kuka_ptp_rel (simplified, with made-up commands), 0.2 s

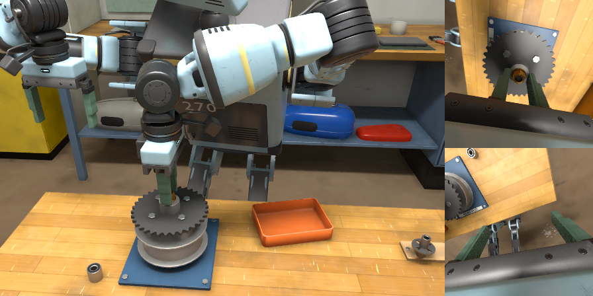R joints 141 52 -79 115 112 -107 67, 429 -238 1024, 0 1 -100, 1 -100 -1, 110. L joints 152 8 -113 89 -59 75 166, 497 0 929, -1 0 -100, 100 10 -1, 30. Torso joints 319. Base. Camera 1024 226 1344, -85 -20 -49, -23 97 0

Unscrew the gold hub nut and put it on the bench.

R: PTP_REL {A1 0.01, A2 -0.06, A3 -0.01, A4 -0.02, A5 0.00, A6 0.00, A7 0.03}
L: PTP_REL {A1 -1.97, A2 1.06, A3 2.82, A4 -0.12, A5 -1.94, A6 2.03, A7 -15.96}
